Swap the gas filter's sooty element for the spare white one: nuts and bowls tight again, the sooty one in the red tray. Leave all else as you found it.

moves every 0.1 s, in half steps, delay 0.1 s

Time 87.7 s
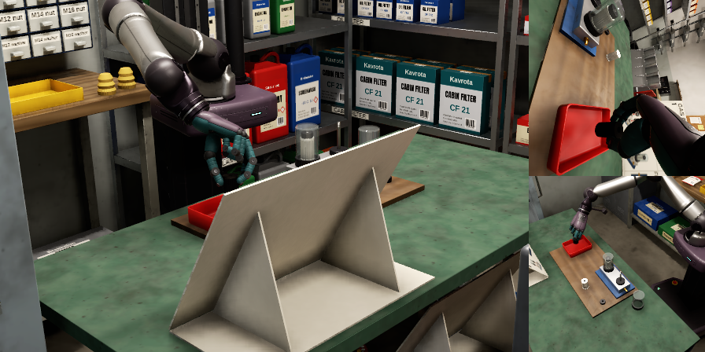C520 R475628610507588453599500514023t515526624i524564625m506563625r490543556l478542551e412560706

R502516502
R502534502
R501554504
R501558504
R499550504
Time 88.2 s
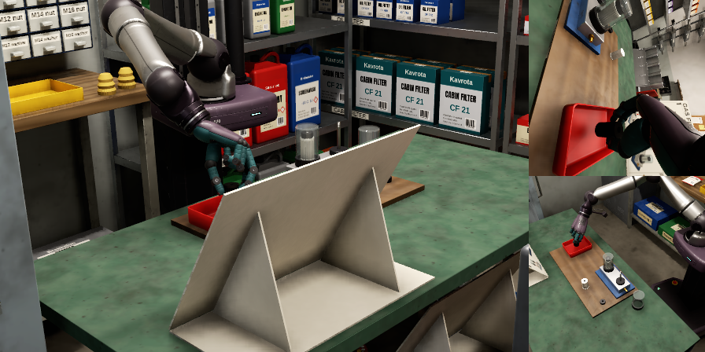C520 R475634610507588453599500514023t515526624i524564625m506563625r490543556l478542551e411562705

R500536502
hold
hold
hold
Rt501508498m500496498
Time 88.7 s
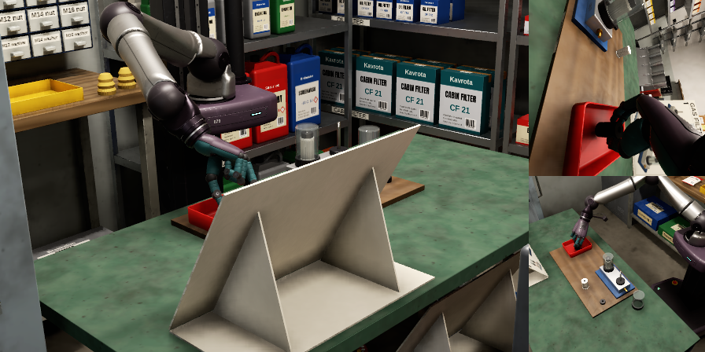C520 R475639610507588452599500514023t515526624i524564625m506564625r490543556l478542551e410565704

Rt500503500i500499500m500498500
Rt500499500i500501500m500501500
R500494502t500497500i500504500m500503500
R500472502502492500500t501495500i500506500m500505500
R502442502502484500500t501483500i500518500m500520499r500498504l501498503
R515422509502476500500t500483500i500520500m500521499r500499504l500499503
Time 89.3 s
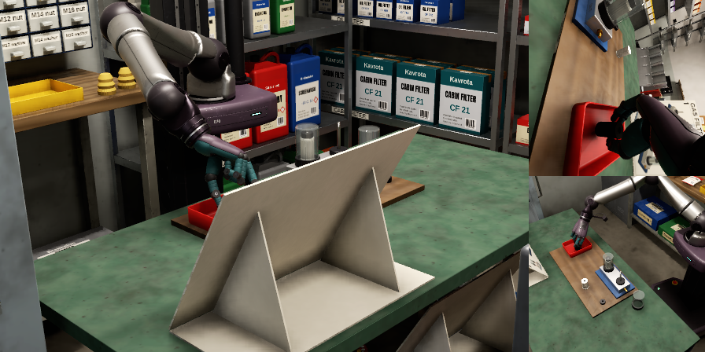C520 R475639610507588453599500514030t515523624i524568625m506567626r490543556l478542551e411565704

R533420518504470501500m500516500r500498507l501498506
R569442534504466501500t500495500m500506500l500499504
R605468549504466501500r500500504
R631488561502464500500r500500502l500500502
R644498568502464500500r500500502
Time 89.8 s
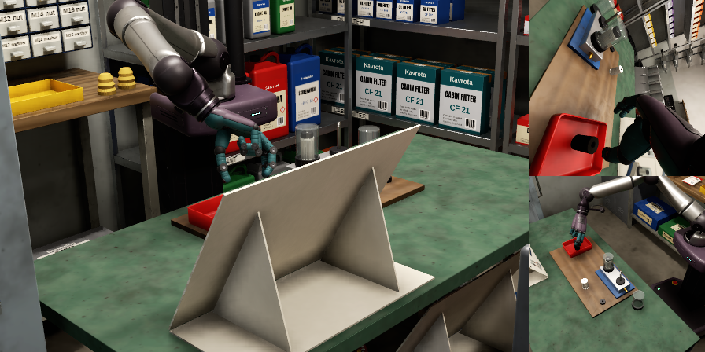C520 R485626614516589457594499534066t515506624i524587625m506588625r490540563l478540557e416562702

R648500570500464498500l501500502
R650500573500464498500r500500501
R650500571498464498500r500500501
R648502570498464498500
R637506564498466498500
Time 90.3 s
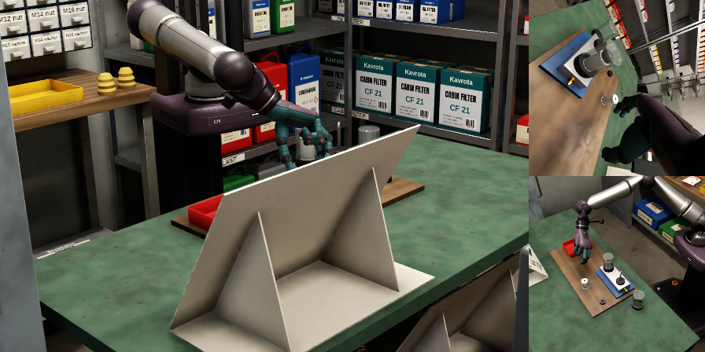C520 R516626628527589463582499557066t515506624i524587625m506588625r490541566l479540559e429562697

R616508557496470497500
R581518538496476497500
R545526524496482499500
R518524511
hold
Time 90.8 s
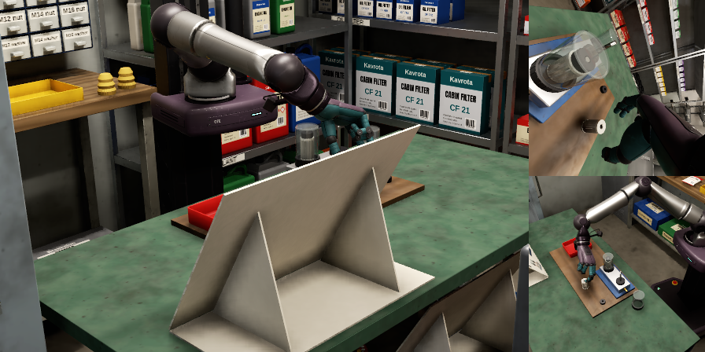C520 R538629638535588468569499573066t515506624i524587625m506588625r490540566l479540559e441566693

hold
hold
R500500502
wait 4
R498498502
hold
hold
R496522499t500505500i500494500m500495500
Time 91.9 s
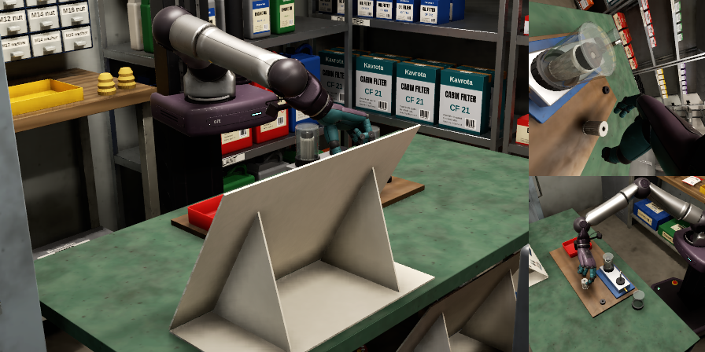C520 R539631638535588468567500574066t515506624i524587625m506588625r490540566l479540559e442567692

R496542499
R496554499i500494500m500495500
R496548501t500504500i500494500m500495500
R498532502t500504500m500495500
Rt500504500i500495500m500495500
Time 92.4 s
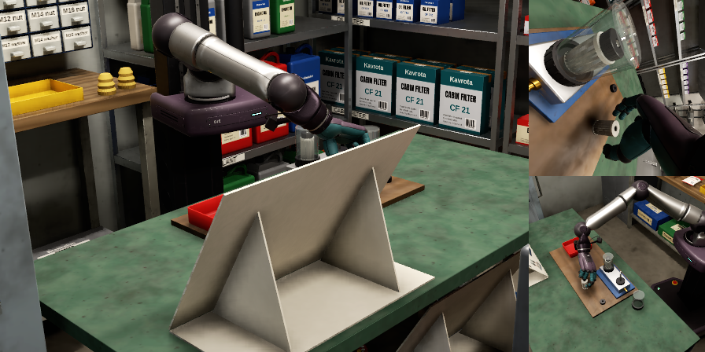C520 R538639638535588468567500574053t515512624i524579625m506581625r490540566l479540559e442571691

Rt500504500i500495500m500495500
R500500502t500504500m500495500
Rt500504500i500496500m500495500
Rt500504500i500496500m500495500
Rt500504500i500496500m500495500
